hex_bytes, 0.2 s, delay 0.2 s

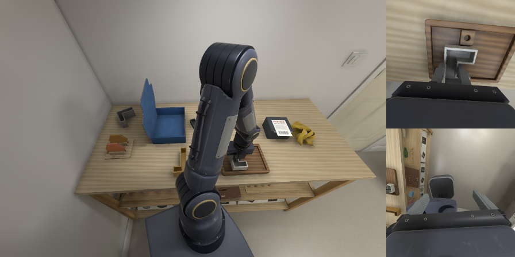R 470 306 -110, 0 100 0, 36 0 -93, 110. L 200 652 358, 0 100 1, 100 0 5, 32. Base. Head 69 50. Camera 1569, 0 77 64, 100 0 0

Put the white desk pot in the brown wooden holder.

8008008008008008000008087FD841800800800CFF800800800800800
